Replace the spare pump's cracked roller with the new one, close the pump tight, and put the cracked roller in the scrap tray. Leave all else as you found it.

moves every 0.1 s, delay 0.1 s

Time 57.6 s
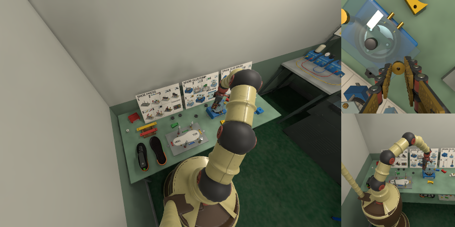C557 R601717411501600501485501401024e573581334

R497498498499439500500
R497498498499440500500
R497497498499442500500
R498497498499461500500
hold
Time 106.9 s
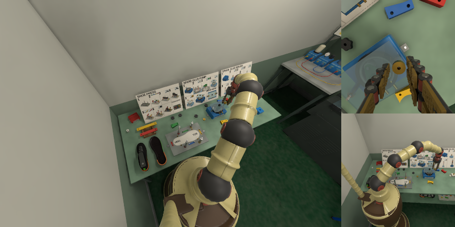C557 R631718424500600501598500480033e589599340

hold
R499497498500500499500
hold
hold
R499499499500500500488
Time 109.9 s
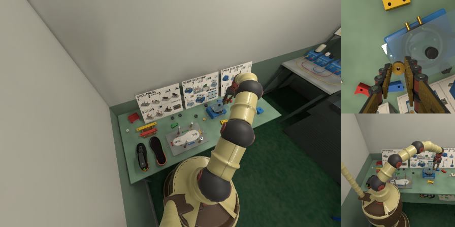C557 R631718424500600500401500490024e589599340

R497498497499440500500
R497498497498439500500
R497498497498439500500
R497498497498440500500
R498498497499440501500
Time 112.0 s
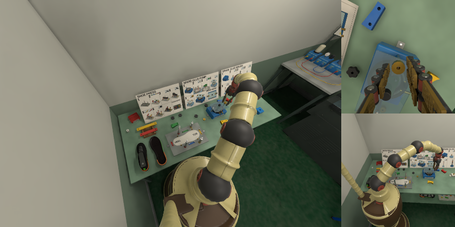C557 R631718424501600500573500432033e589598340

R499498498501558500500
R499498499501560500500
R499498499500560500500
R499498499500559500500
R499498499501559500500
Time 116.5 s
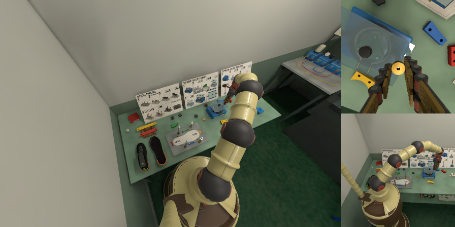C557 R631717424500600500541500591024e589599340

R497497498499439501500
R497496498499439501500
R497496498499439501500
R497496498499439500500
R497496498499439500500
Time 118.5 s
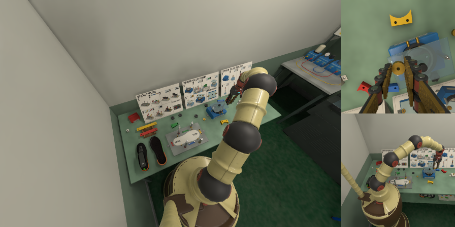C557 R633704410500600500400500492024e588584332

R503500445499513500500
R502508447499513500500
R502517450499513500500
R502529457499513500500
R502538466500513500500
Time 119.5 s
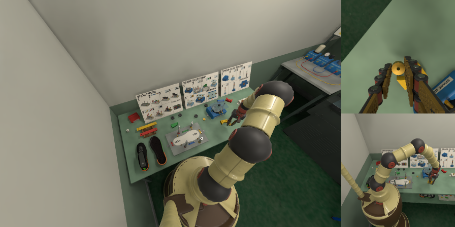C557 R635736373498600499408499540024e596583320

R499528498501505499500
R499516499
R498509498
R500502499
R500500499
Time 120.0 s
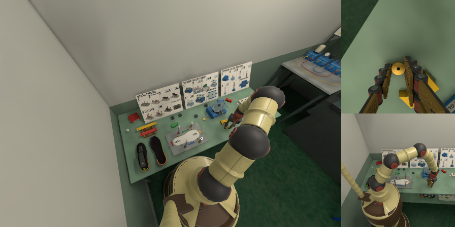C557 R635748372499600499411500545024e600593324

hold
hold
R499499499500500500516
hold
hold
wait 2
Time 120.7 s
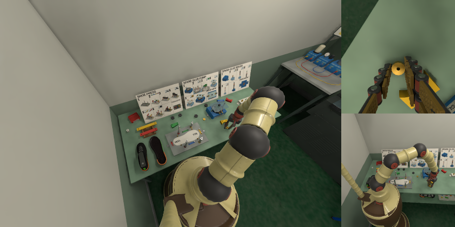C557 R636749372499600499411500545028e600594325

hold
hold
hold
R500493499
R500485499
R499473500501497500500
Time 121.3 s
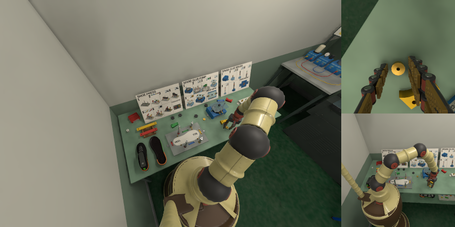C557 R635748372499600499411500545040e600593324

R498462500500492500500
R498454502500487500500
R497450506500484500500
R495450510499483500500
R493450516499484500500
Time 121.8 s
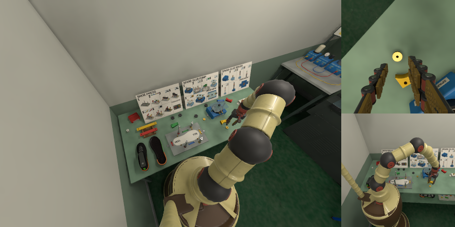C557 R635729374500600500404500529040e595579319

R490454522499484500500
R487459529499483500500
R484467535499483501500
R483475541500483501500
R481483544500483500500
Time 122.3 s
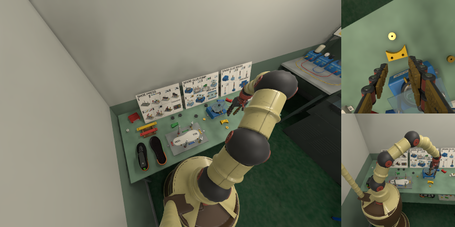C557 R629705390500600499400500496040e586571321

R480489545500484500500
R480495545500484500500
R481500543501484500500
R484506535501487500500
R489514522501491500500
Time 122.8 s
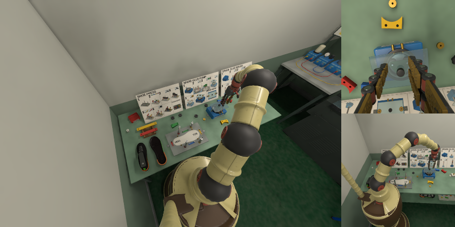C557 R619702411500600498405500468040e581578330

R495514509501495500500
R498507501
R499499498501499500500
R499497498
R499498499
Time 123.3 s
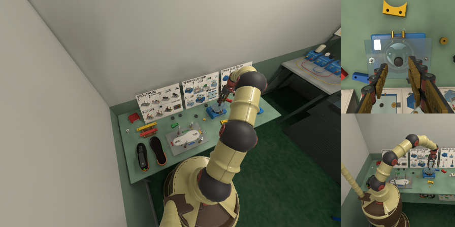C557 R616707417500600499409500459040e581584335

R499504500
R498512499501501500500
R498518499
R499517498
R499514498501500500500
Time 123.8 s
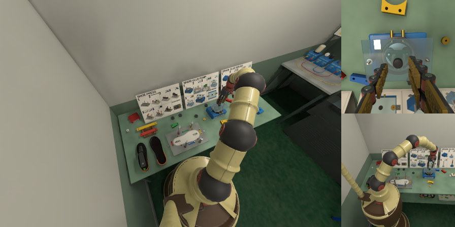C557 R616712418500600499408500460040e581586336

R499511498
R499506498
R499501499
hold
hold
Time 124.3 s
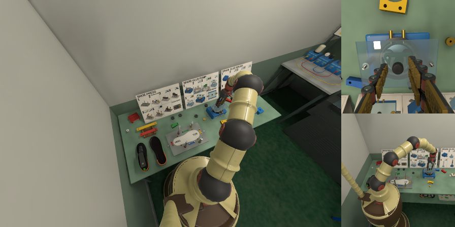C557 R616718418500600500408500460040e582589337

R499498498500500500477
hold
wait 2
R499498499
hold
hold
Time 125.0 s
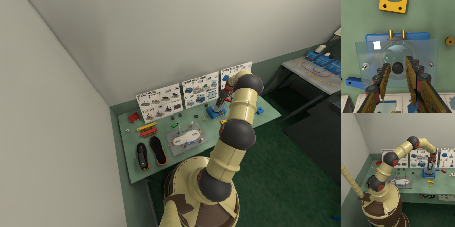C557 R616718418500600500408500460027e582589337

hold
hold
hold
R499496499501500500494
R499490499
R500481498500500500500
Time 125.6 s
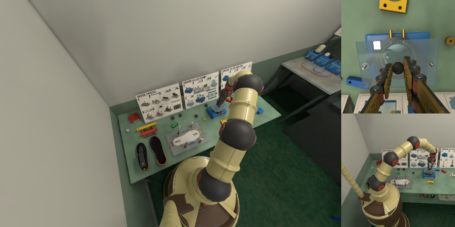C557 R616718418500600501408500460020e582589337

R504471497
R511467494
R525474488
R540486483500501500500
R549497479
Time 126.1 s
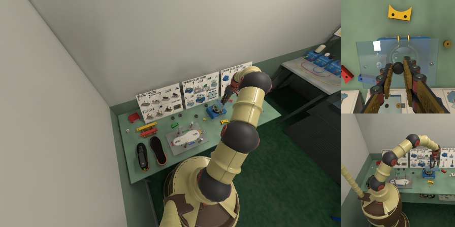C557 R624705415500600500408500460020e584582333

R551503479
R549510478
R548513479
R545520480
R541527482500501499500
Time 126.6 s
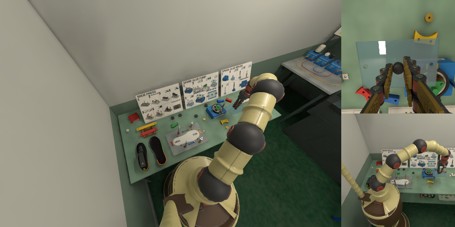C557 R653712404499600501408499461020e600591329

R535537483
R528544486
R519549490
R512549493
R505541496
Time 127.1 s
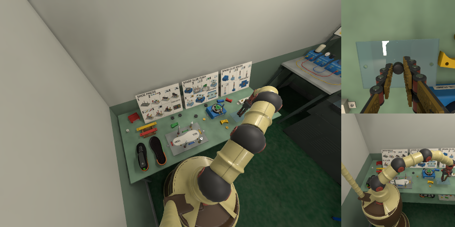C557 R667734398499600500408499462020e609606329

R501531498
R499518499
R498510499
R499503499
hold
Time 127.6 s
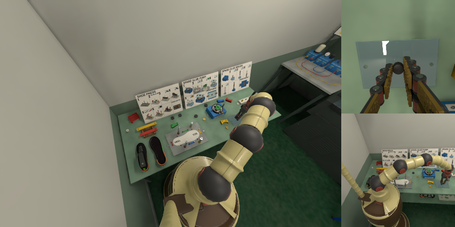C557 R668747398500600500408500462020e612617331

hold
hold
R499499499500500500516
hold
hold
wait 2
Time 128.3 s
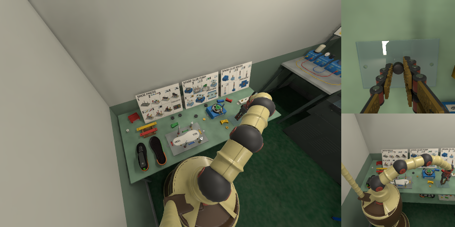C557 R668747398500600500408500462022e612618331

hold
hold
hold
R498492498
R499483498
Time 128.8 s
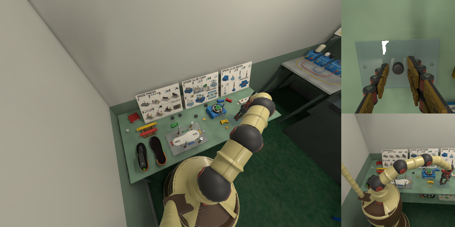C557 R668747398500600500408500462036e612618331

R498470500
R495457501
R488450503
R480449506
R470455511
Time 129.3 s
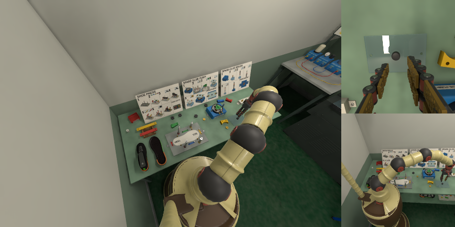C557 R663726400500600501408500462036e607601329

R462462515
R455470517
R452477518500499500500
R450483518
R449488518
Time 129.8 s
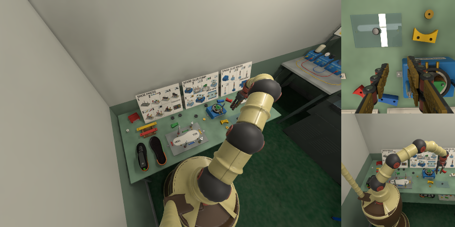C557 R640712409501600501408501461036e593587331

R449492518
R450496519
R457502515500499501500
R471508510
R485509505
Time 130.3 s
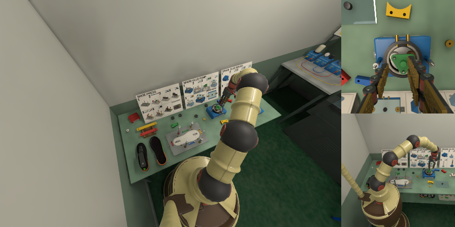C557 R619711417501600500408501460036e583585335

R495505501
hold
hold
R498497498
hold
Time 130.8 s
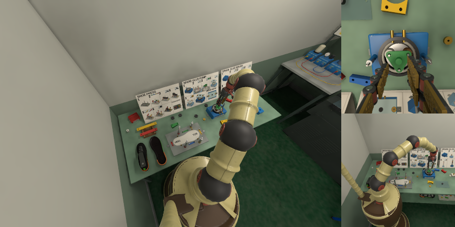C557 R616714418500600500408500460036e581587336

hold
hold
R499498499
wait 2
R499510499
R499522499500501500500
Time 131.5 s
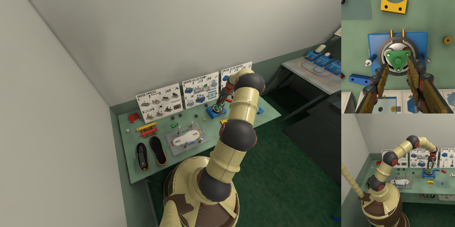C557 R616714418500600500408500460036e581587336

R499525498
R500516499500500500500
R499506498
hold
hold
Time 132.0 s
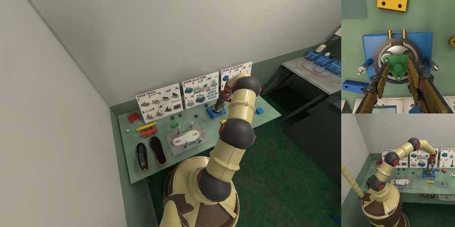C557 R616724418500600500408499461036e582593338

hold
hold
hold
R500499499
R500499499
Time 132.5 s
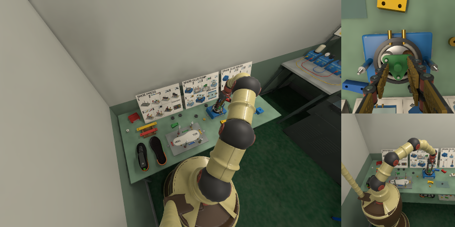C557 R616723418500600500408500461036e583593339

R500498499
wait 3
R499498498500500500474
hold
hold
R499498499
hold
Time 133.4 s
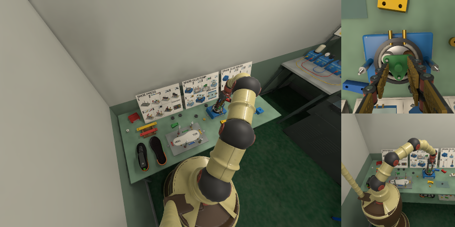C557 R617724418500600500408499461035e583593339

hold
hold
hold
hold
hold
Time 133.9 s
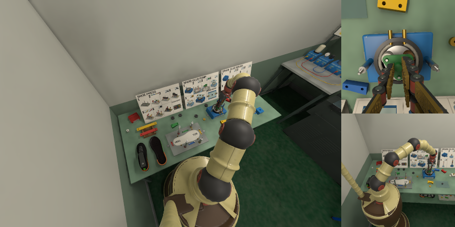C557 R617724418499600500408499461014e583593339

R499493498500500500495
R499485498
R499473494
R497462487
R494461474
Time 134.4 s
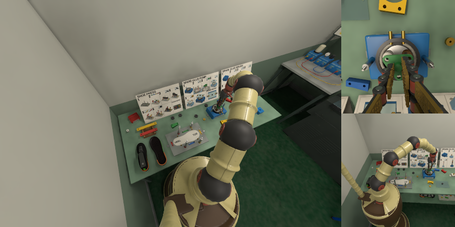C557 R616714415500600500408500461014e581585334

R490470459500500500500
R489484449
R488495446
R489510449
R490526456
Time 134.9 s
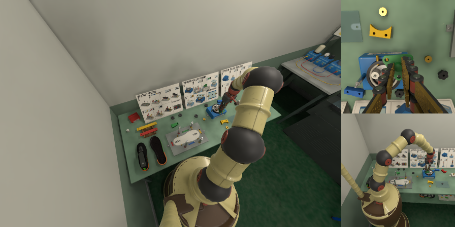C557 R612707394500600501408500461014e578570323

R491539465
R493547475
R495551482
R497552488
R498545493
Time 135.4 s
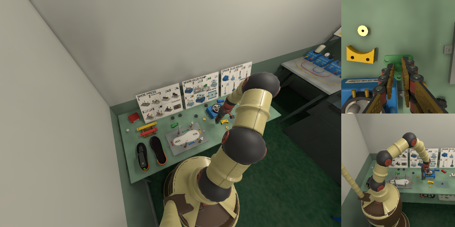C557 R609731380500600499408499461014e581576323

R498536496
R499523498
R498514498
R499506499
hold
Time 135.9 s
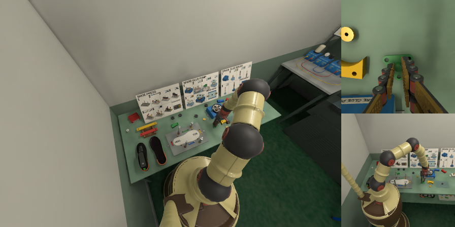C557 R608747379500600500408500461014e584588329

hold
R500498499500500500521
hold
R499498499
hold
hold
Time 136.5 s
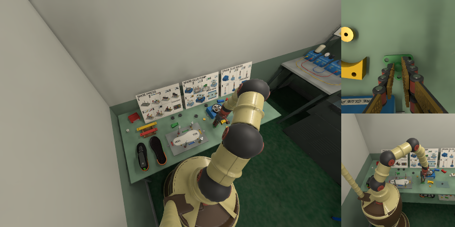C557 R608747379500600500408500461014e584588329

hold
hold
hold
R500497499
R500490499
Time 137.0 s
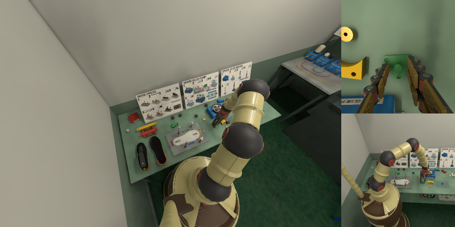C557 R608747379500600500408500461035e584588330

R499479499500497500500
R499466500500484500500
R500456502500469500500
R501450507500460500500
R501448513499456500500
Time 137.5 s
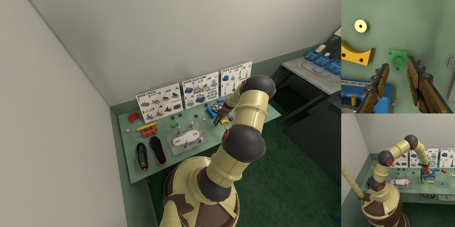C557 R609734379500600500419500441035e582579325

R502452522499454500500
R504458531499454500500
R505469541499454500500
R506480547499455500500
R505494548499456500500
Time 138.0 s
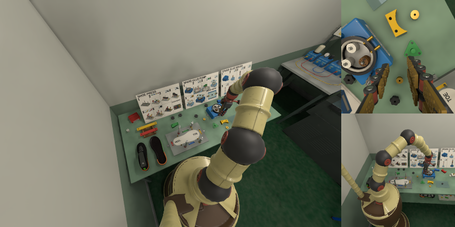C557 R611711394500600500490500400035e578571324

R505504545500458500500
R503515531501467500500
R501519516501479500500
R500513503501490500500
R499503499
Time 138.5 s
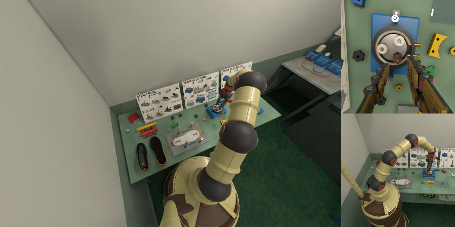C557 R612716412500600499553499415035e580584334

R499498498
hold
R499501499
R499509499
R499517498501499500500
